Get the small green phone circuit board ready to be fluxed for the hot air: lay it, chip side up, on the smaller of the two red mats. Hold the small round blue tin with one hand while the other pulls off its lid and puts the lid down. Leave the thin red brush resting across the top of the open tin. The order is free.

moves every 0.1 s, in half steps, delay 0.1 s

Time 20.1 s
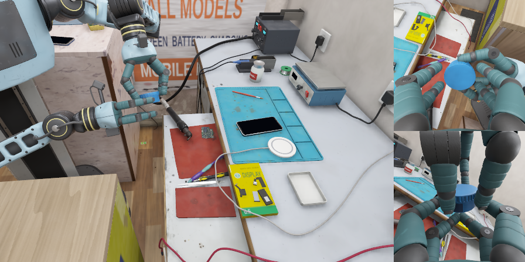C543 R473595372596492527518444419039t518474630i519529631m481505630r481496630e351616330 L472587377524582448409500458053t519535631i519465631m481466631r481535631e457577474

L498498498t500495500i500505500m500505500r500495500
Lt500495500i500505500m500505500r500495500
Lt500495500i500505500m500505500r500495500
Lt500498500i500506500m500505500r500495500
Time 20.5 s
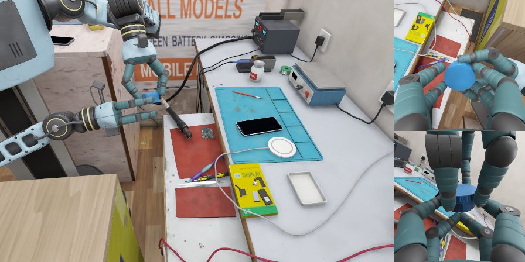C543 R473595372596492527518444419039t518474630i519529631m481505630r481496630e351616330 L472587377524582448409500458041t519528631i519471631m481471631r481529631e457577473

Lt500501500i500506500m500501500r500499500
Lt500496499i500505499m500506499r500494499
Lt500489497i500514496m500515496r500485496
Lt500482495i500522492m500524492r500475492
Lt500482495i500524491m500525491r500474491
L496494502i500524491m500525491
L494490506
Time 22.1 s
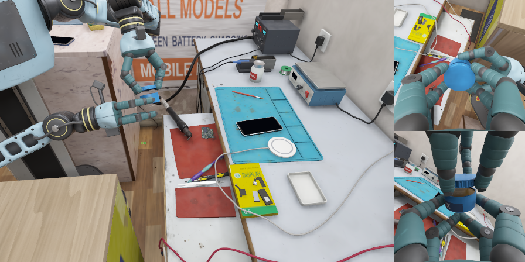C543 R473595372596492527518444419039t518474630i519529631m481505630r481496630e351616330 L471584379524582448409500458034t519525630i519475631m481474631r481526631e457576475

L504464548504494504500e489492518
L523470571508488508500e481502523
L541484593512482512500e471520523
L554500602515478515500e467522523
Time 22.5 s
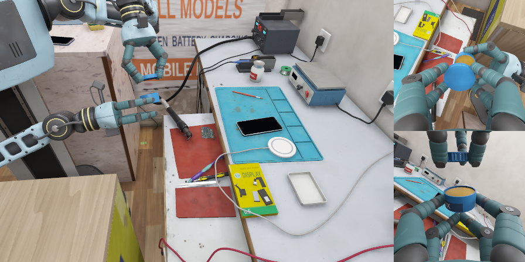C543 R473595372596492527518444419039t518474630i519529631m481505630r481496630e351616330 L472578387524583450411499455034t519525630i519475631m481474631r481526631e455575478

L562520606517476515500e459512535
L562534606516478513500e454500544
R496498500506500502500i499445459 L560544604516478513500e453500542
R496498502512500506500 L560550602516478511500e457498536
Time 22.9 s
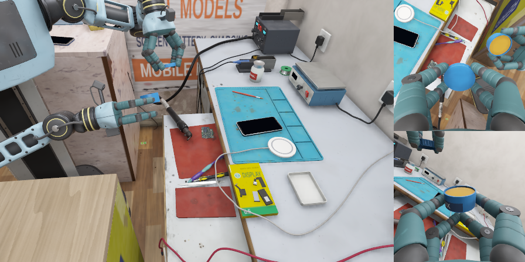C543 R473595372596492527518444419039t518474630i519529631m481505630r481496630e351616330 L483581406522589460418495443034t519525630i519475631m481474631r481526631e448579483

R494500506520500509500 L560554602516480511500e463500527
R494500508526500513500 L562556602516480511500e469490527
R492500508535500515500 L562556600516480511500e477490521
R492500510539500517500 L562556600514480512500e485490515
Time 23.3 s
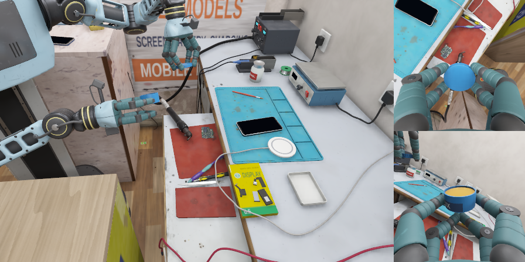C543 R473595373596494526521454414039t518474630i519529631m481505630r481496630e351617331 L494591424518594471426493433034t519525630i519475631m481474631r481526631e441579489

R492500510541500517500 L560556600514480512500
R492502510539500519500 L560558600516478511500
R494500510537502517500 L560556600516478511500
R494502508533502515500e499502522 L562556602516480511500
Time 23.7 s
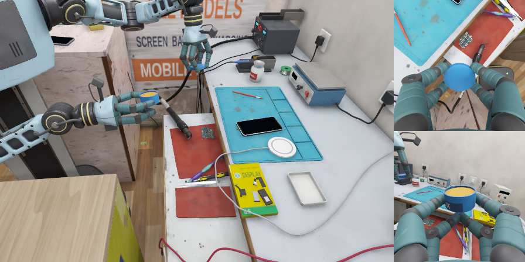C543 R472596375597498525524479405039t518474630i519529631m481505630r481496630e349618336 L506601443513597480435493424034t519525630i519475631m481474631r481526631e439577491

R494500506526500511500e500502514 L562556602514480510500i501524491m501526491r501475491
R494500504518500509500 L560558600514480510500
L559558598514480512500i501524491m501525491r501475491
R496498500504500502500 L557556594514482512500
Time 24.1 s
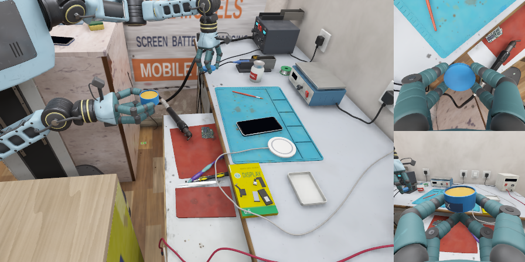C543 R472596376597502525525498403039t518474630i519529631m481505630r481496630e349618340 L517612461507599489446495416034t519525630i519475631m481474631r481526631e442572490

L547550580514484508500i501524491m501525491r501475491
L534542563512488504500t499486496i501524491m501526491r501475491e535458481
L526538551508490502500i501524491m501526491r501475491e531482477
L519544537506492500500i501524491m501525491r501475491
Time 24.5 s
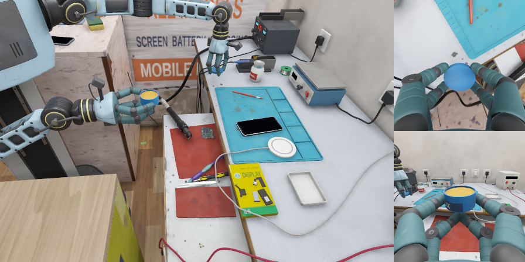C543 R471596376597503525525500403039t518474630i519529631m481505630r481496630e348618340 L526622475500600497454498411034t519525630i519475631m481474631r481526631e450562488

R498500500 L511556524i501524491m501525491r501475491
L502558510i501524491m501526490r501475491
L498548502502500500500i501523491m501524491r501476491
Rt500537482i499445458 L498528500t499493499i501511497m501512497r501488497
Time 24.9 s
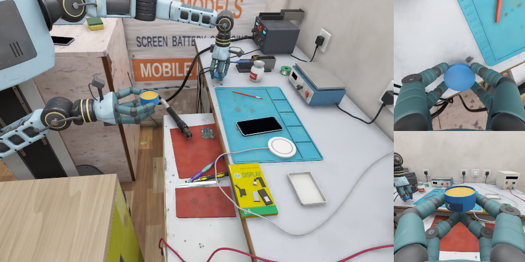C543 R471596377597503525525500403039t518474630i519529631m481505630r481496630e348618340 L529631480500600499457499410034t519525630i519475631m481474631r481526631e453566484

L496512498t500501500i500499500m500499500r500501500
Lt500502500i500498500m500498500r500502500
Lt500503500i500496500m500496500r500504500
Lt500506500i500492500m500493500r500507500
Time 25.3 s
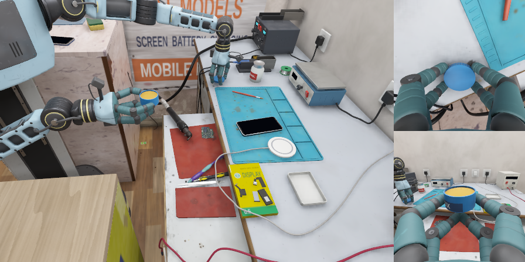C543 R471596376597502525525500403039t518474630i519529631m481505630r481496630e348618340 L529635480500600500457500410038t519528631i519473631m481472631r481528631e453568483

Lt499507500i500491500m500492500r500507500
Li500492500m500493500r500507500
Li500494500m500495500r500505500
Lt500500501
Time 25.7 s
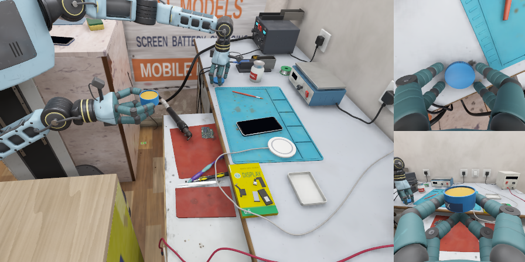C543 R471596376597502525525500403039t518474630i519529631m481505630r481496630e348618340 L529635480500600500457500410052t519534631i519466631m481466631r481534631e453568483

Ri499445458 Lt500499500i500497500
Ri499445458 Lt500497500i500504500m500504500r500496500
Ri499445458 Lt500493499i500513499m500512499r500487499
Ri499445458 Lt500488498i500521497m500520497r500480497
Ri499445458 Lt500491498i500517497
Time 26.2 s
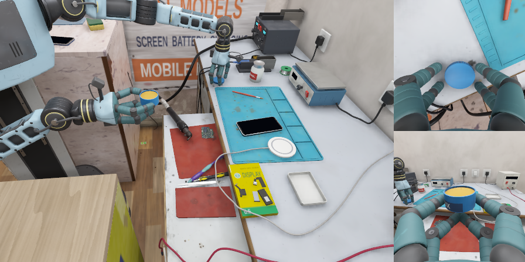C543 R471596376597502525525500403039t518474630i519529631m481505630r481496630e348618340 L529635480500600500457500410049t518532631i519467631m481467631r481533631e453568483

Ri499445458 L496488500t500496500i500505500m500506500r500495500
Ri499445458 L496472500t500501501i500497501m500497501r500502501
Ri499445458 L494448496500502498500i500499500m500499500r500501500
Ri498445458 L488426486498504496500t500500499i500501499m500501499r500499499e489456524
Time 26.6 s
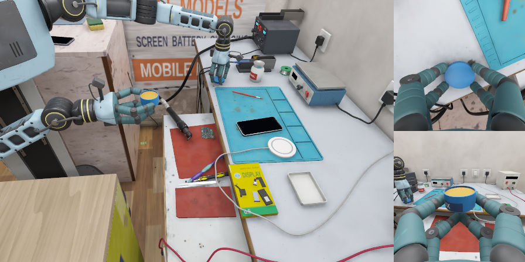C543 R472596376597503525525500403039t518474630i519529631m481505630r481496630e348618340 L529633480500600500457500410038t519527631i519473631m481473631r481527631e453567483

Ri498445458 L477424463494508496500t500501499i500499499m500499499r500501499e475482527
Ri498445458 L466432445492512494500t500504500i500497500m500497500r500504500e463524525
Ri498445458 L456444436490514490500t500511500i500489500m500489500r500511500e459550523
Ri498445458 L449444426488516488500t500509501i500490501m500489501e457556518
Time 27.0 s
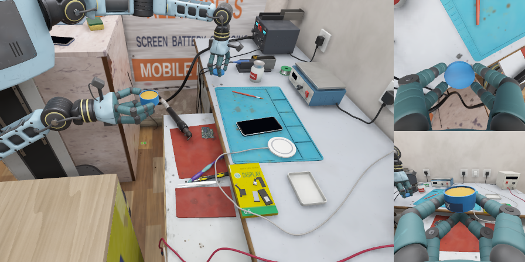C543 R471596376597502525525500403039t518474630i519529631m481505630r481496630e348618340 L526621474502600497453498412041t519529630i519472630m481472630r481529630e449564488

Ri498445458 L443444414486518487500r500507501e458550513
Ri498445458 L439442406486520487500e466544507
Ri498445458 L439444402486522487500t500501500i500498500
Ri498445458 L438444400484522487500r500501500
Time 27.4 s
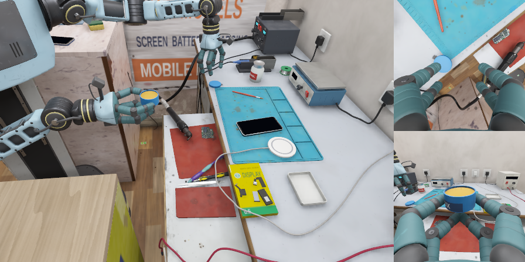C543 R471596377597502525525500403039t518474630i519529631m481505630r481496630e349618340 L517611460510599489443497418060t519538631i519462631m481462631r481538631e441573491

Ri498445458 L440444400484522487500
Ri498445458 L438444400484522487500
Ri498445458 L438444400484524487500
Rt501537483i498445458 L440444400484524487500
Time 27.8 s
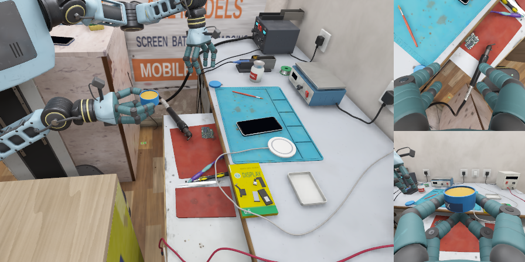C543 R471596376597502525525500403039t518474630i519529631m481505630r481496630e349618340 L507601441517596479432496426061t519539631i519461631m481461631r481539631e438578491

Ri498445458 L440442398484522487500
Ri498445458 L440442398484522489500
Ri498445457 L438444400484524489500
Ri498445457 L440444400482524487500
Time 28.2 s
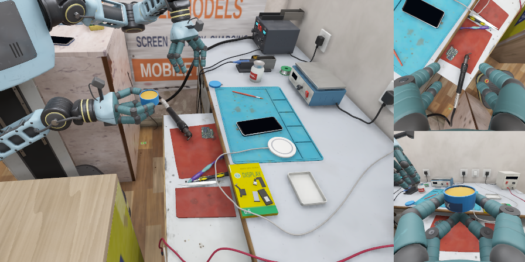C543 R471596376597502525525500403039t519473630i519529631m481505630r481496630e349618340 L497591423522592468422496437061t519539631i519461631m481461631r481539631e440578490

Ri498445458 L440444400482524487500
Ri498446458 L440442398482522487500
Ri498446458 L438444398484522487500
Ri498445458 L438452396486520488500
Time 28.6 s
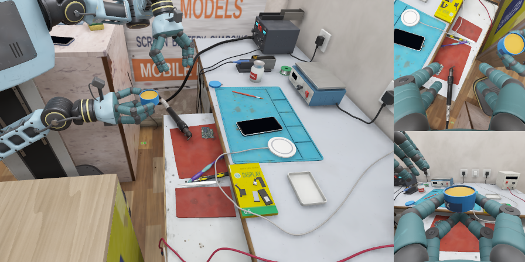C543 R471596376597502525525500403039t519473630i519529631m481505630r481496630e349618340 L486581405524586456414498449061t519539631i519461631m481461631r481539631e445572488

Ri498446458 L438464394488516490500
Ri498446458 L444486396
Ri498446458 L453510404494504498500
Ri498446458 L473534423
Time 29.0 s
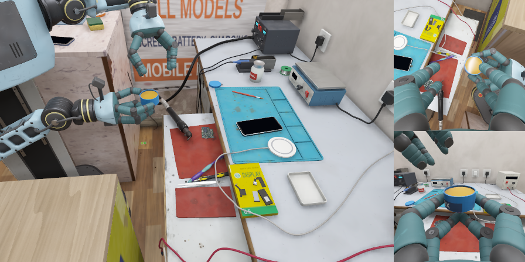C543 R472596377597502525525500403039t519473630i519529631m481505630r481496630e349618340 L476574386525582449409501458061t519539631i519461631m481461631r481539631e453551486

Ri499446458 L492552446t500499500i500502500m500502500r500498500
Ri499446458 L503552470i500501500m500501500r500499500
Ri499446458 L504544486
Ri499446458 L502524496
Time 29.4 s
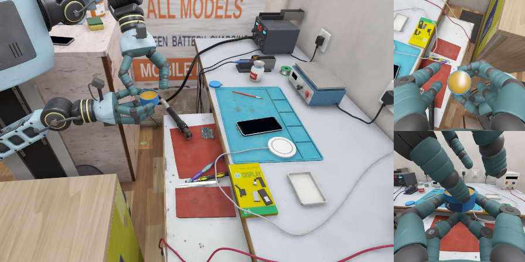C543 R471596376597502525525500403039t519473630i519529631m481505630r481496630e349618340 L473582375525582448409501458060t519538631i519462631m481462631r481538631e455533479

Ri499446458 L498510498
Ri499446458
Ri499446458 Lt500494500i500506500m500506500r500494500
Ri499446458 Lt500488500i500512500m500512500r500488500
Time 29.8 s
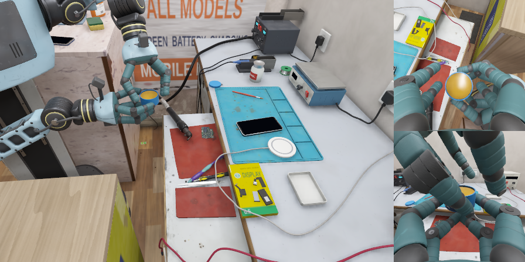C543 R471596377597502525525500403039t519473630i519529631m481505630r481496630e349618340 L473586374525581447409500458060t519538631i519462631m481462631r481538631e456533479

Lt500489500m500512500r500488500
L498498500t500490498i500516497m500516497r500484497
Lt500479492i500534486m500535486r500466486
Lt500471487i500543475m500547474r500453474
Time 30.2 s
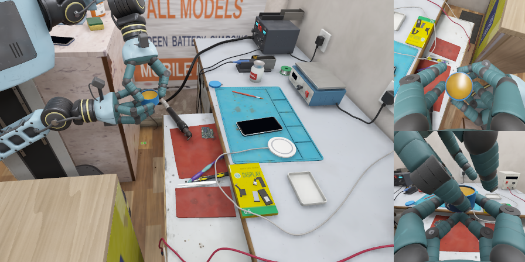C543 R471596376597502525525500403039t519473630i519529631m481505630r481496630e349618340 L473586374525581447409500458035t519526631i519474631m481470631r481529631e456533479

Lt500483493i500526486m500540481r500460481
Lt500516507i500476510m500503500r500497500
Lt500517507i500474511m500504501
Lm500505500r500496500
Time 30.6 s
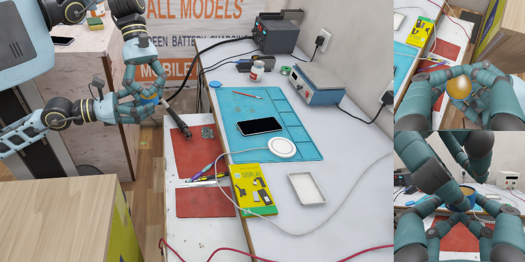C543 R471596376597502525525500403039t519473630i519529631m481505630r481496630e349618340 L473586374525581447409500458000t519512626i519497622m481471631r481528631e456533479

Lr500494500
Lt500501500i500496501m500508499r500493500
Rt499530488i499454472m500462466r500537467 Li500499500
Rt500511498i500482495m500484492r500515492 Lm500509499r500492499
